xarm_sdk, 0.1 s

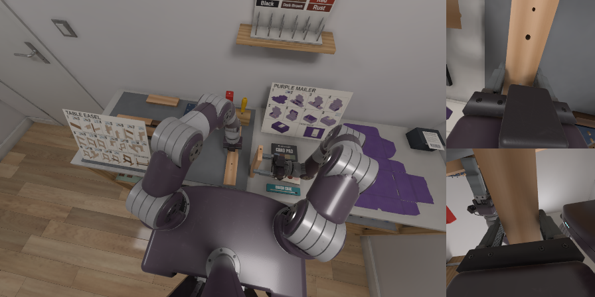R 338 -91 185, 1 100 0, -100 1 0, 70. L 428 25 69, -14 -9 -99, -3 100 -8, 60. Base. Head 10 62. Camera 8 9 917, 46 8 -88, 17 -99 0
right.set_servo_cartesian([338.0, -91.1, 184.7, 151.7, 89.7, -119.1])
right.set_gripper_position(631)
left.set_servo_cartesian([428.4, 25.2, 68.9, -175.2, -7.9, -179.1])
left.set_gripper_position(540)
base.move(0.0, 0.0, 0.0)
head.move(9.6, 62.1)

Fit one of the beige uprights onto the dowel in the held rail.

right.set_servo_cartesian([337.6, -91.1, 185.2, 154.8, 89.8, -116.0])
right.set_gripper_position(538)
left.set_servo_cartesian([428.7, 25.2, 70.0, -175.1, -7.9, -179.0])
left.set_gripper_position(448)
base.move(0.0, 0.1, 0.0)
head.move(9.7, 62.0)
